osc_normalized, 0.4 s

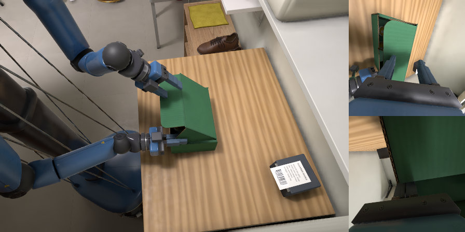R 474 -115 118, 100 4 -8, -5 100 -1, 6. L 442 18 248, 63 1 -77, 77 2 63, 58. Base. Camera 460 -423 868, -2 48 -88, 100 -4 -4

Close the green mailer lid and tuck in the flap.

[0.000, 0.000, 0.000, 0.000, 0.000, 0.000, 0.99, 0.127, 0.001, -0.261, 0.000, 0.398, -0.003, -0.17, 0.000, 0.000, 0.000]
